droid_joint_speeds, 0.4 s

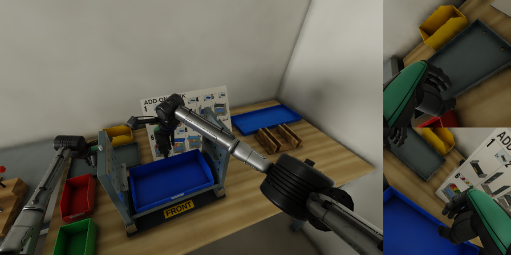R joints 60 0 -60 66 40 -81 28, 515 100 173, -26 -8 -96, 86 43 -27, 22, tips 15 28 125, 21 65 126, 4 65 125, -13 65 121, -27 67 109. L joints 23 25 -2 76 17 -71 16, 539 384 55, -16 -6 -98, -93 -32 18, 21, tips 15 -29 124, 21 -65 125, 4 -65 125, -12 -66 122, -28 -68 109. Torso joints 365. Base. Head 0 38. Camera 98 0 634, 77 0 -64, 0 -100 0

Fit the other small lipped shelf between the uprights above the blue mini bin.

[0.00, 0.00, 0.00, 0.01, 0.00, 0.00, 0.00, 0.77, 0.000, 0.000, 0.000, 0.000, 0.000, 0.000, 0.000, 0.000, 0.000, 0.000, 0.000, 0.000, 0.000, 0.000, 0.000, 0.01, -0.05, -0.03, -0.22, -0.03, 0.22, -0.02, 0.78, 0.000, 0.000, 0.000, 0.000, 0.000, 0.000, 0.000, 0.000, 0.000, 0.000, 0.000, 0.000, 0.000, 0.000, 0.000, 0.000, 0.000, 0.000, 0.000, 0.00, 0.00]
